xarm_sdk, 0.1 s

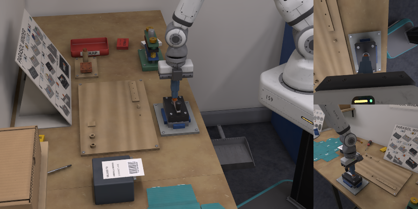R 364 -289 85, 0 -1 -100, -87 49 0, 0. Base. Camera 1316 889 1020, -50 -67 -54, -80 60 0
arm.set_servo_cartesian([363.7, -289.2, 84.8, -179.7, -0.4, -119.1])
arm.set_gripper_position(0)
base.move(0.0, 0.0, 0.0)

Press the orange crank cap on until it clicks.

arm.set_servo_cartesian([362.3, -287.6, 67.8, -180.4, -0.2, -119.1])
base.move(-0.2, 0.0, 0.0)
